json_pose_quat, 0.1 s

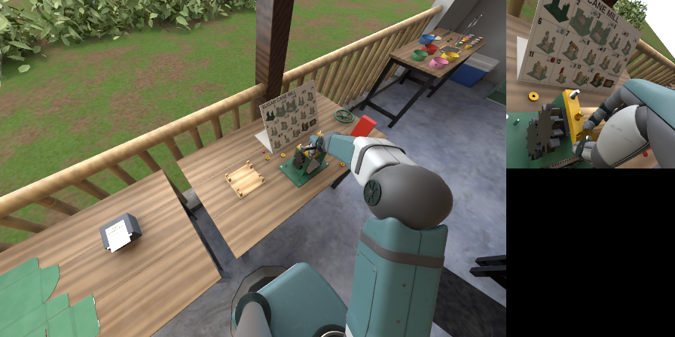R 464 539 969, 0 0 -100, 62 78 -1, 8, tips 16 31 123, 16 62 125, 7 45 64. Base. Head 60 57. Camera -25 234 1628, 27 47 -84, 86 -50 0
{"arm": {"position": [0.464, 0.539, 0.969], "rotation": [0.001, -0.328, -0.945, 0.002], "gripper": 0.008, "thumb": [0.016, 0.031, 0.123], "index": [0.016, 0.062, 0.125], "middle": [0.007, 0.045, 0.064]}, "base": [0.000, 0.000, 0.000], "head": [1.045, 0.999]}

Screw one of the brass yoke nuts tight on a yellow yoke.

{"arm": {"rotation": [0.002, -0.328, -0.945, 0.003], "gripper": 0.000, "thumb": [0.018, 0.042, 0.119], "index": [0.018, 0.050, 0.120]}, "base": [0.000, 0.000, 0.001], "head": [1.044, 0.999]}
